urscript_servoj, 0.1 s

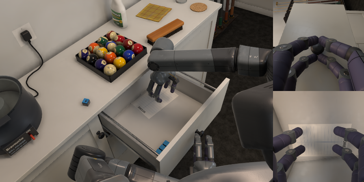R joints 93 5 -108 71 99 -75 -64, 692 92 100, 0 0 -100, -62 78 0, 64, tips 22 -42 176, 22 41 176, -22 41 176, -22 -41 176. L joints 48 31 -116 128 123 100 -81, 432 -39 82, 98 -18 0, 0 0 -100, 0, tips 22 8 175, 22 -8 176, -22 -10 176, -22 7 176. Torso joints 430. Camera -29 173 952, 66 4 -75, -5 -99 -10
servoj([1.6234, 0.0870, -1.8801, 1.2345, 1.7239, -1.3005, -1.1203]) # right
rq_move(148) # right
set_thumb([0.022, -0.042, 0.176]) # right
set_index([0.022, 0.041, 0.176]) # right
set_middle([-0.022, 0.041, 0.176]) # right
set_ring([-0.022, -0.041, 0.176]) # right
servoj([0.8440, 0.5459, -2.0211, 2.2253, 2.1545, 1.7375, -1.4088]) # left
rq_move(255) # left
set_thumb([0.022, 0.008, 0.175]) # left
set_index([0.022, -0.008, 0.176]) # left
set_middle([-0.022, -0.010, 0.176]) # left
set_ring([-0.022, 0.007, 0.176]) # left
set_torso([0.430])

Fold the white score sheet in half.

servoj([1.6235, 0.0934, -1.8796, 1.2405, 1.7238, -1.2990, -1.1214]) # right
rq_move(147) # right
set_index([0.022, 0.042, 0.176]) # right
set_middle([-0.022, 0.042, 0.176]) # right
set_ring([-0.022, -0.042, 0.176]) # right
servoj([0.8541, 0.5393, -2.0190, 2.2226, 2.1610, 1.7077, -1.4109]) # left
set_thumb([0.022, 0.006, 0.174]) # left
set_index([0.022, -0.005, 0.175]) # left
set_middle([-0.022, -0.003, 0.174]) # left
set_ring([-0.022, 0.001, 0.174]) # left
